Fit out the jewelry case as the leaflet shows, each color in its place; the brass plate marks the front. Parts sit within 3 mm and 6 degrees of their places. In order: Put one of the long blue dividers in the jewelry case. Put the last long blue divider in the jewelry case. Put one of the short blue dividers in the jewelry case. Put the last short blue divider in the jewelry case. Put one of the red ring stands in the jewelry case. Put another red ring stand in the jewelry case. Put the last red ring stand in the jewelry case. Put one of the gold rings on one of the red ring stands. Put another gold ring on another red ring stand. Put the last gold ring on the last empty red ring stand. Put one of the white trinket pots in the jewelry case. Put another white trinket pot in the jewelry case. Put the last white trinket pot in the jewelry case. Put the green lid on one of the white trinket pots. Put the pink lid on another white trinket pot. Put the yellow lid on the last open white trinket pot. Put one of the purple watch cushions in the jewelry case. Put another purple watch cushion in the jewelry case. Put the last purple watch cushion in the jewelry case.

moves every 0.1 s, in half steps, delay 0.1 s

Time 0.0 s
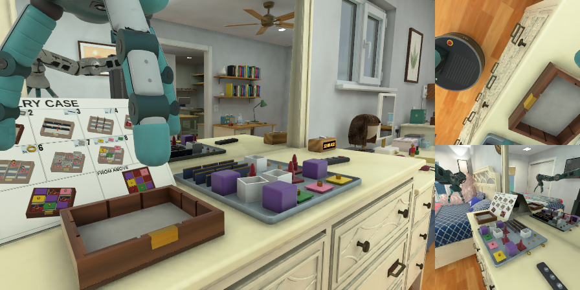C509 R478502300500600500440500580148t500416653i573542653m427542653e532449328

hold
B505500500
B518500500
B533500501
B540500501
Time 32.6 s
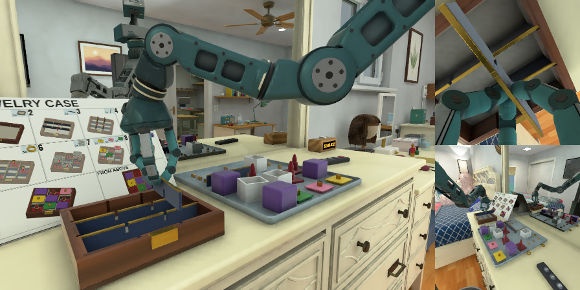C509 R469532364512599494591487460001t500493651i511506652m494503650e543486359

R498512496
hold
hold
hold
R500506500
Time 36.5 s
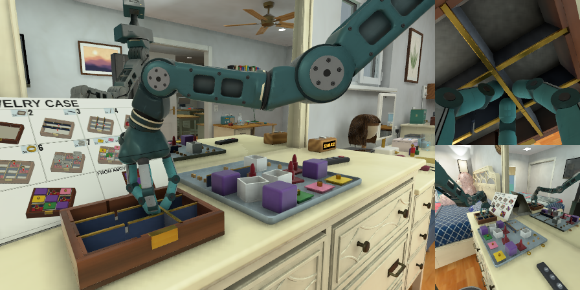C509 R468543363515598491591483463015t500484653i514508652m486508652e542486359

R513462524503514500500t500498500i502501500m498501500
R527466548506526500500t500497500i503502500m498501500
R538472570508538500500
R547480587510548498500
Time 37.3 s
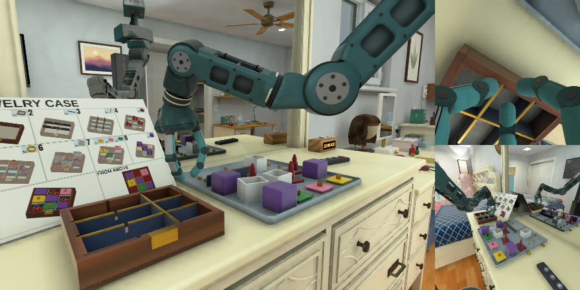C509 R481533387511599495564489424023t500480653i517510653m483510653e549491366

R550498595510556501500
R552500596510556501500
R552502596511558503500
R550506595511558503500
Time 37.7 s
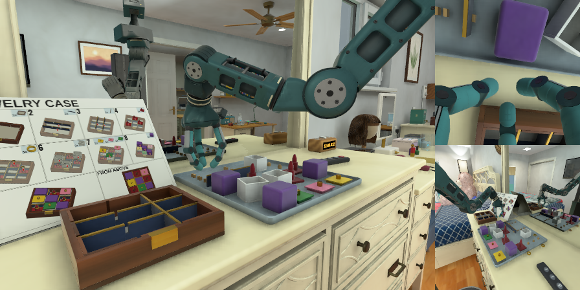C509 R492533407508600498527495404023t500480653i517510653m483510653e552493373

R549506594510556501500
R547508589509554503500
R543512582509550503500
R535518567506540503500
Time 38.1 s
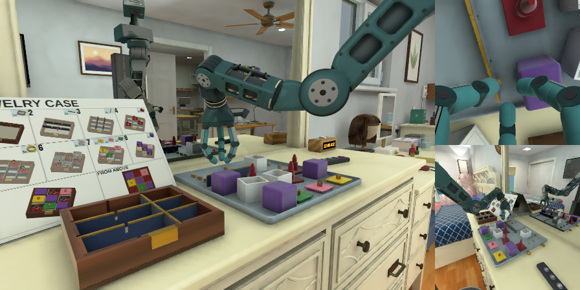C509 R503535429505600502481503402023t500480653i517510653m483510653e554491383

R528520552504530501500
R518522531504518501500
R507518513503508500500
R501512501
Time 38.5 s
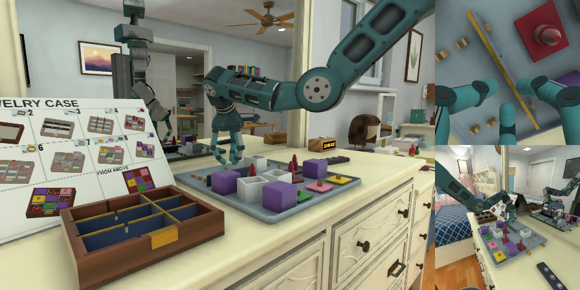C509 R508539438505600503463505407023t500480653i517510653m483510653e555490386

hold
hold
hold
R499514501
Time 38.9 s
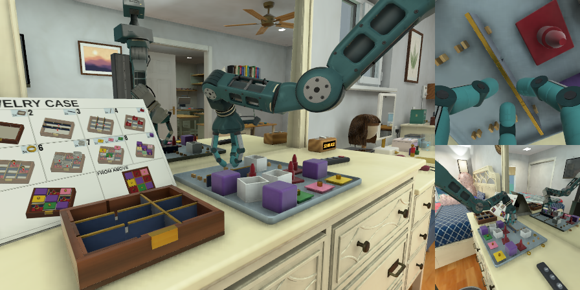C509 R508540439505600504463505407023t500480653i517510653m483510653e555490386

R499526501t500504500i497498500m503498500
R500530500t500506500i495497500m505497500
R500524500t500506500m505497500
R500518500t500506500i495497500m506497500
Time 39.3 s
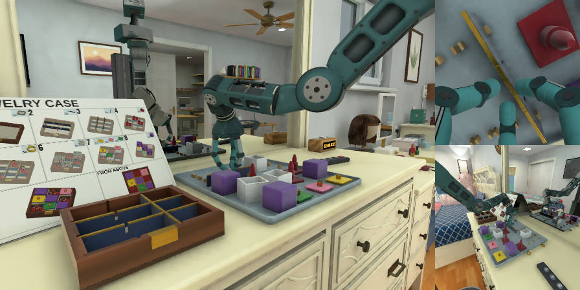C509 R508544439505600504463505407018t500483653i515509653m485509653e555490386

R501510501t500506500i495497500m506497500
R501504499t500506500i495497500m506497500
R503502497t500501499i500500499m506496499
Rt500504497i493496496m506497496
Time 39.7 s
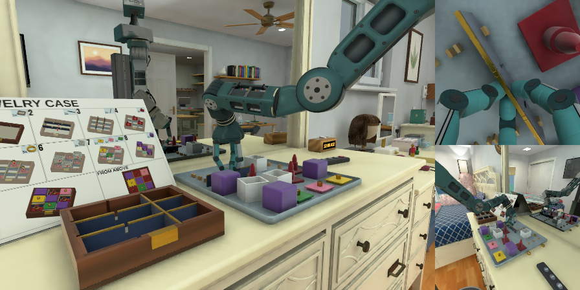C509 R508547439505600504463505407006t500490653i512507654m491505654e555490386

Rt500510494i484491490m512493491
R499500501t500515492i477487485m518490487
Rt500514492i476486484m518490487
Rm518490487
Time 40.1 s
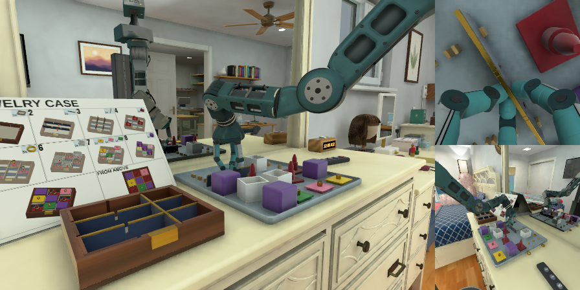C509 R508547439505600504463505407001t500493651i511506653m494504652e555490386

R499498501t500513493i478487485m518490487
Rm518491487
Rm518491487
Rm518491488
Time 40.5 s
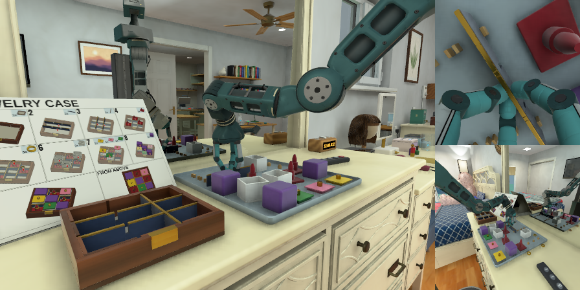C509 R508547439505600504463505407001t500493651i511506653m494503652e555490386

Rm518491488
R499500501m518491488
Rm518492488
Rt501512493m518492488
Rt501512493m518492488
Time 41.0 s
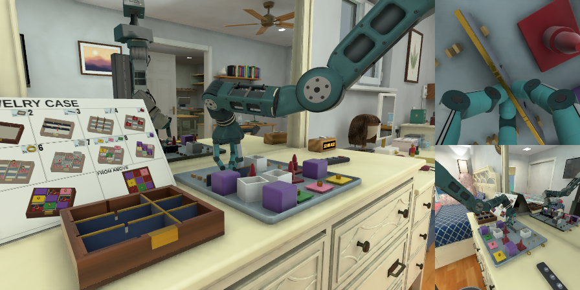C509 R508547439505600504463505407001t500493651i511506653m494503652e555490386

Rt501512493m518492488
Rt501512493m518492488
R499494501t501512493m518493488
R499484501t501512493i477487484m518493488
R499466499t501512493m519493488
R497448494501498501500t501512493m519493488
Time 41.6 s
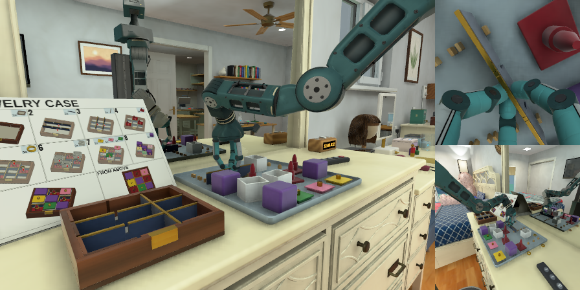C509 R508545439505600503463505407001t500493651i511506653m494503652e555490386

R488442480500490500500t500514492i478487486m518489487
R475442460500478500500
R459450436499464501500
R449460415499454501500
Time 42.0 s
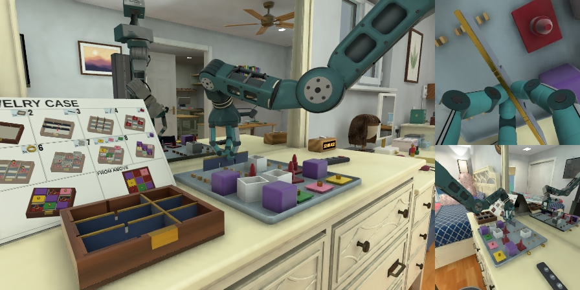C509 R504533433504600505473505404001t500493651i511506653m494503652e554490384

R443472404500448500500
R438480402500446500500
R437488401500446500500
R438492402500446500500
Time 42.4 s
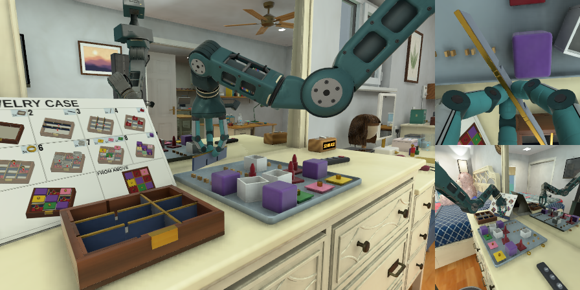C509 R492527414502600506510506401001t500493651i511506653m494503652e552492375

R437496401500446500500
R437498401501446501500
R438500400503446500500
R437502398503446500500
